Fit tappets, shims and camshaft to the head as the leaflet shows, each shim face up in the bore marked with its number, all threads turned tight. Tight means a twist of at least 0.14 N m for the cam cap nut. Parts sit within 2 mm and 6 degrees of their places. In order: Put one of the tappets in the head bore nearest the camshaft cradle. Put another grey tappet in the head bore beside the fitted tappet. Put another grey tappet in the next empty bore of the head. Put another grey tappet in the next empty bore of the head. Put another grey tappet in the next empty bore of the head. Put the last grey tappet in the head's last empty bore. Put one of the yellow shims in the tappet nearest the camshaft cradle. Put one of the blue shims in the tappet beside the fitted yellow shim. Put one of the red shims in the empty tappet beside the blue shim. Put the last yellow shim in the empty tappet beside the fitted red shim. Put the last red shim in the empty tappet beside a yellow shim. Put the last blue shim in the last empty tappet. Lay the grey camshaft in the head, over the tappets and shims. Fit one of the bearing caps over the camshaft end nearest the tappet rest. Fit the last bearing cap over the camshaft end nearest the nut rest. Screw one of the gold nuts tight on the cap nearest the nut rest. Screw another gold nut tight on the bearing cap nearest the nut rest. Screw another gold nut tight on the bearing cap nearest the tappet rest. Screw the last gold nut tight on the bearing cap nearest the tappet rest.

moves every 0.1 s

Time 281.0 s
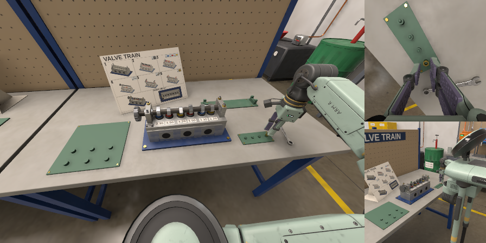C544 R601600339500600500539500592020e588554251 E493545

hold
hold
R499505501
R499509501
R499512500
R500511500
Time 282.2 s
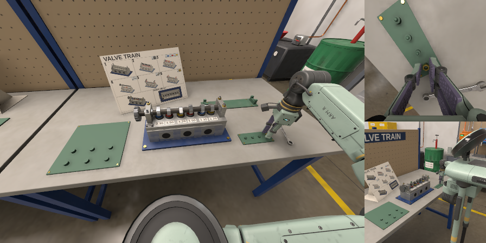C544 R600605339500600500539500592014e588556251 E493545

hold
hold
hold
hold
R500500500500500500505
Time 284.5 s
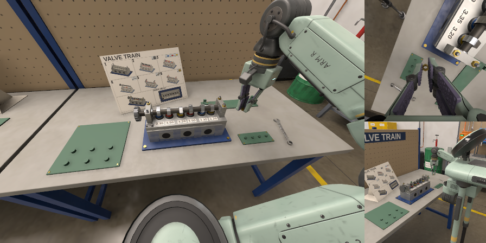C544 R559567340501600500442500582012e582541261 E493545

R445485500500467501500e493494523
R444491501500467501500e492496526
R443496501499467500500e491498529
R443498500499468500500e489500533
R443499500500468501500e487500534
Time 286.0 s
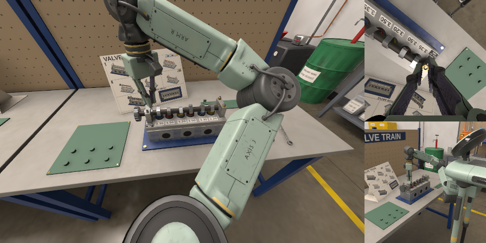C544 R472560339501600500430500428012e548538313 E493545

R486509500500492501500
R496507500
hold
hold
hold
R501500500
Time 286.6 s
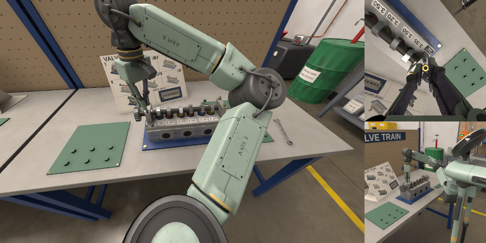C544 R468563339500600500436500423012e546539315 E493545

R502501499500502500500
R504502498500504500500
R503504499
R501505500
R500506500
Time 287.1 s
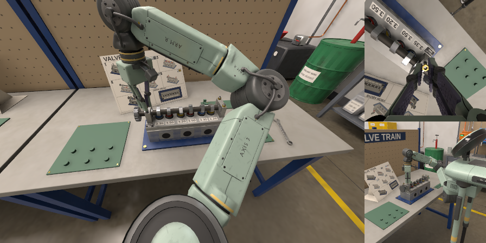C544 R469564339500600500433500426012e548540315 E493545

R500506500
R501505500
R500504500
R500503500
R500503500
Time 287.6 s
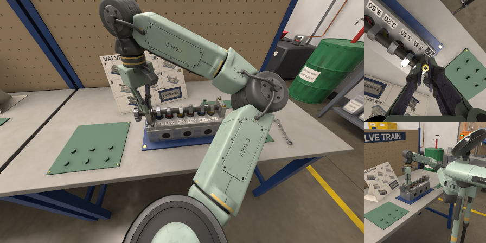C544 R469567339500600500433500426012e548541315 E493545

R500504500
R500504500
R500504500
R500504500
hold
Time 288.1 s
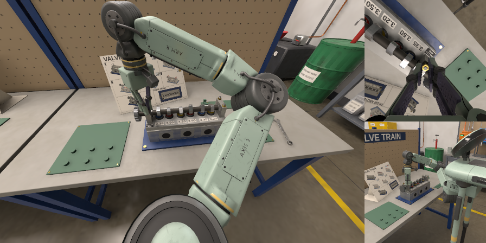C544 R469569339500600500433500426012e549542315 E493545

hold
R500501500500524499500e502485490
R500500500500549499500
R500500499500561500500
R500500500500562500500e502483487
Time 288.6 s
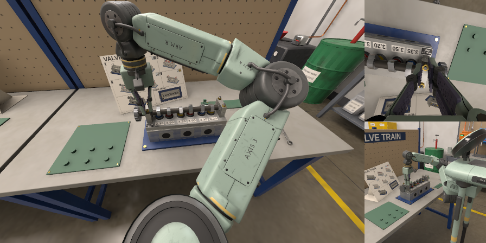C544 R469568339500600500402500482012e550534309 E493545

R500500500500562500500e501495496
R500500500500561500500e500501501
R500500500500561500500e500502501
R500500500500561500500e500499499
R500500500501562500500e500499499
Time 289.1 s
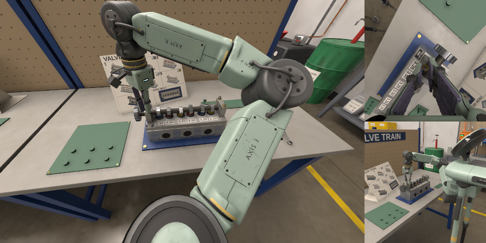C544 R469568339500600500430500572012e550533308 E493545

R500500500501561500500e500502502
R500500500500561500500e500501501
R500500500500561500500e500499500
R500500500500563500500e500498498
R500500500500561500500e500500500
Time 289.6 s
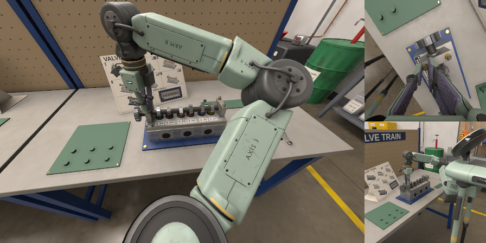C544 R469569339500600500541500591012e550533308 E493545

R500500500500562500500e500503502
R500500500500562500500e500500500
R500500500500561500500e500499499
R500500500500561500500e500499500
R500500500500561500500e500501501
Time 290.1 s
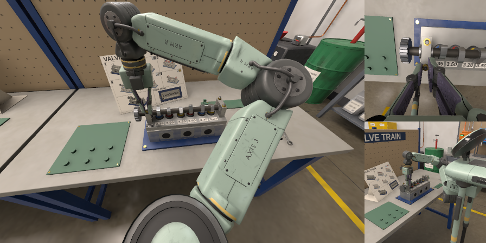C544 R469569339500600500598500517012e550533308 E493545

R500500500500563500500e500498498
R500500500500563500500e500498498
R500500500500561500500e500499500
R500500500500561500500e500501501
R500500500500558500500e500495496
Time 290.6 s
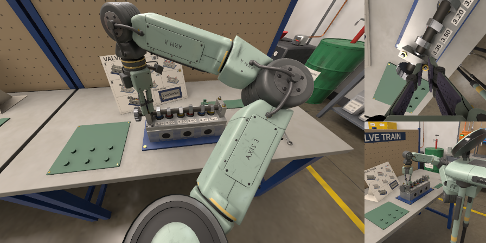C544 R469569339500600500552500414012e550532308 E493545

R500500500500539500500
hold
hold
hold
R500500500500500500510
hold
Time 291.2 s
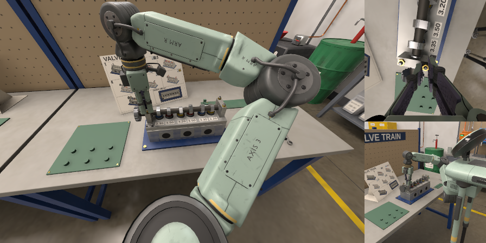C544 R469569339500600500531500405012e550530306 E493545

hold
hold
hold
hold
R501500500500487500500
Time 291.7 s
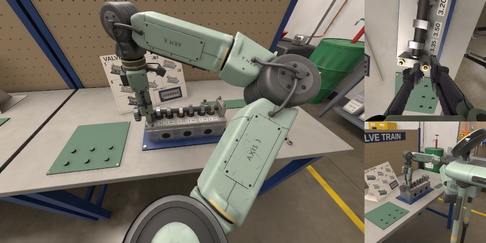C544 R469569339500600500531500405022e550530306 E493545

R501501501500464500500
R501501501500446500500e498530522
R500501501500440500500
R499500500500438500500e496518514
R499500500500438499500e498503503
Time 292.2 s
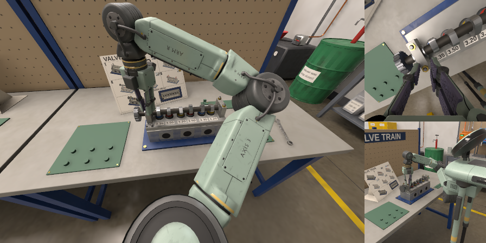C544 R469569339500600500592500462022e549542314 E493545

R499500500500438499500e498500501
R499500500500438500500e498502502
R499500500500439500500e500499500
R499500499500439500500e501495497
R499500498500439500500e500498499
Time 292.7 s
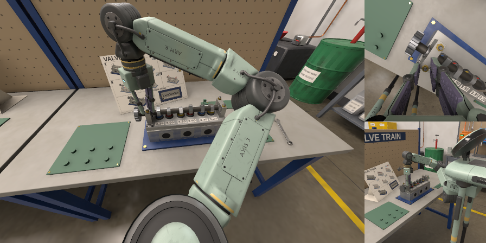C544 R468569339500600500569500573022e549541315 E493545

R500500499500439500500e499501501
R500500499500439500500e500500500
R500500499500438500500e500500500
R500500499500439500500e500502501
R500500499500437500500e500501500
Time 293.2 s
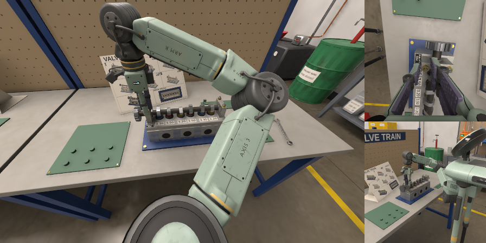C544 R468569339500600500468500595022e549542315 E493545

R501500499500438500500e501496497
R501500499500439500500e501498498
R501500499500439500500e500502501
R501500500500438500500e499501501
R501500500500439499500e500500500
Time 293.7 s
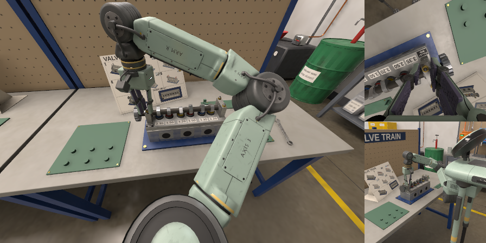C544 R469569338500600500401500515022e549542314 E493545

R502500500500437499500e501498498
R501500501500439500500e500501500
R501500501500438500500e500502501
R501500501500451500500e500502501
R500500500500474500500
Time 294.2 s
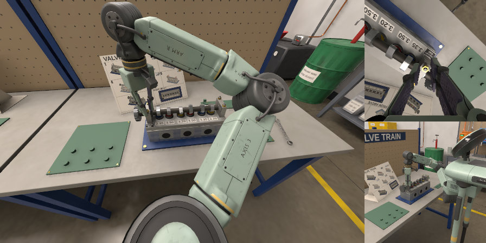C544 R469569339500600500431500427022e549542314 E493545

R500500500
hold
hold
R500500500500500500488
hold
hold
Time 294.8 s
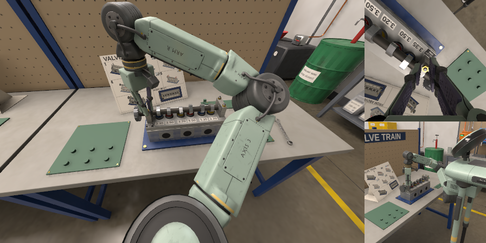C544 R469569339500600500433500426014e549542315 E493545

hold
hold
hold
R500500500500513500500
R500500500500536500500e503480487
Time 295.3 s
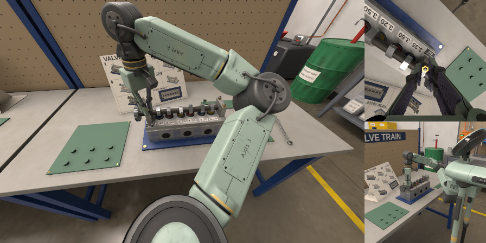C544 R469569339500600500429500430013e549542314 E493545

R499500500500555500500
R499500500500562500500e501477484
R499500500500562500500e499486490
R499500500500561500500e499494496
R499500500500562500500e499500501
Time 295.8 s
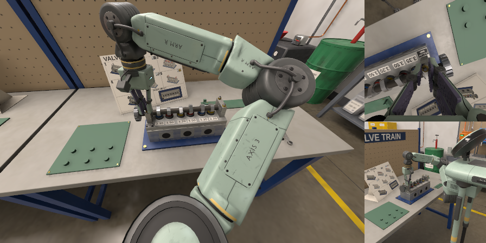C544 R469569338500600500406500535013e550532308 E493545

R499500500500562500500e499504504
R500500500500562500500e499502502
R500500501500563500500e499501501
R500500501500562500500e500498499
R500500501500561500500e500499500
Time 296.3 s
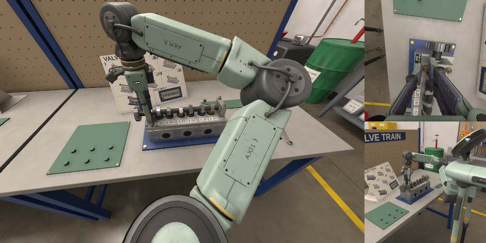C544 R468569339500600500487500599013e550533309 E493545

R500500501500562500500e500502502
R500500501500562499500e499501501
R501500500500563500500e500497498
R501500500500562500500e500498498
R501500500500562500500e500502501
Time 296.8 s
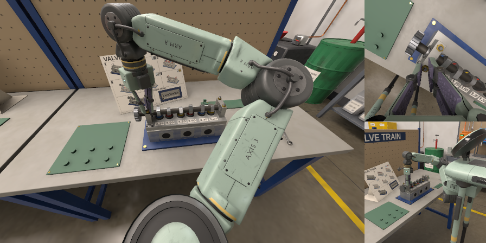C544 R468569339500600500576500565013e550533308 E493545

R501500500500562499500e499501501
R501500500500561500500e500500500
R501500500500562500500e501499499
R501500500500562500500e501501500
R501500499500561500500e500498499
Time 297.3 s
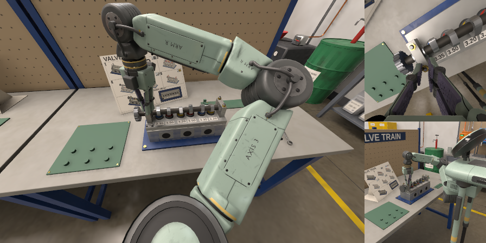C544 R469569340500600500589500454013e550533308 E493545

R501500499500561500500e500499499
R501500499500563500500e500499499
R500500499500548500500
R500500500500526500500
R500500500
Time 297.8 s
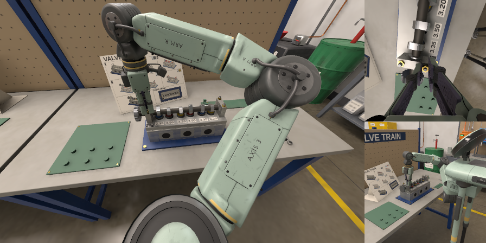C544 R469569339500600500531500405013e550531306 E493545

hold
hold
R500500500500500500510
R500500500500500500509
hold
hold
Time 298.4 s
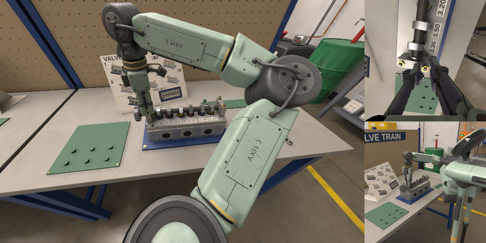C544 R469569339500600500530500405022e550531306 E493545

R500500500500487500500e500510508
R499500501500464500500
R499500501500445500500
R499500501500439500500
R499500500500438499500e496515512
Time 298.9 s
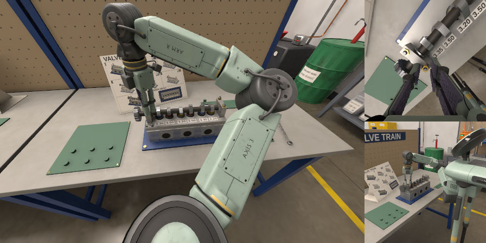C544 R469569339500600500575500433022e550540313 E493545

R499501500500438499500e497502503
R499500500500437499500e499497499
R499500500500438500500e499502501
R499500499500439500500e499501501
R499500499499438500500e500499500
